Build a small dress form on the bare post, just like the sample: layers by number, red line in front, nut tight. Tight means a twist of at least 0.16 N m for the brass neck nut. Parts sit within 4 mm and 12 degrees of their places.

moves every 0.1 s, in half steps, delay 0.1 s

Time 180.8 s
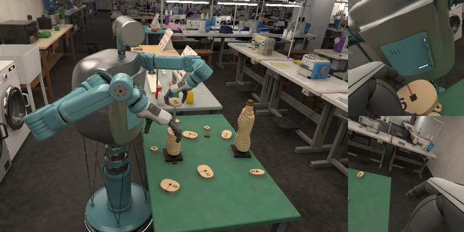C528 R494614431509595529596500472096t515489623i521603625m504604625e402602420 L507634540494595530598500518060t514489625i521413625m504414625e530599595

L500538500
L500540500
L502552500
L502566500e500528502
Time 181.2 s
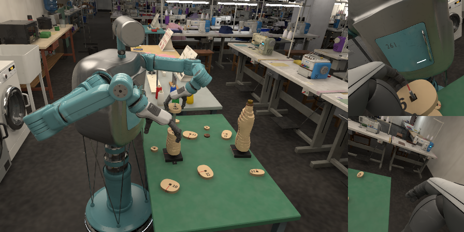C528 R494614431509595529596500472096t515489623i521603625m504604625e402602420 L507642540494595530598500517060t514489625i521413625m504414625e530605596

L502586498e498536500
L502600498e496546499
L502594500
L502576500
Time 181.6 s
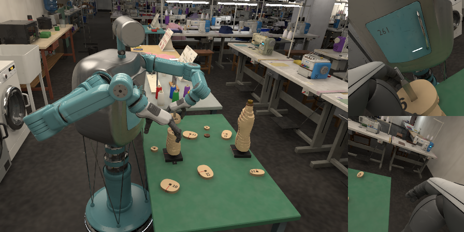C528 R494614431509595529596500472096t515489623i521603625m504604625e402602420 L507660540494595530598501518060t515489625i521413625m504414625e529613596

L502552500
L502534500
L502520500
L502514498
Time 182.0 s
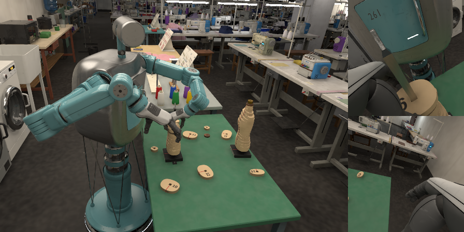C528 R494614431509595529596500472096t515489623i521603625m504604625e402602420 L507670540494595530598501518060t515489625i521413625m504414625e528618596

L502508498
L502504500
L502502500
hold
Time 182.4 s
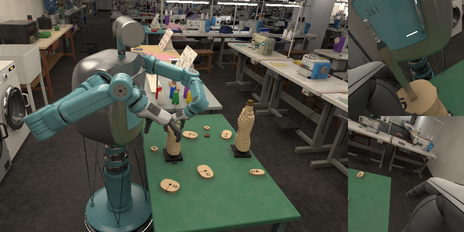C528 R494614431509595529596500472096t515489623i521603625m504604625e402602420 L507672540494595530598500518060t515489625i521413625m504414625e528619595

hold
Lt500483498i500512500m501507500
Lt501500500i500501500m500501500
Lt500501500i500499500m500499500
Lt500502500i500499500m500499500
Lt499502500i500499500m500498500
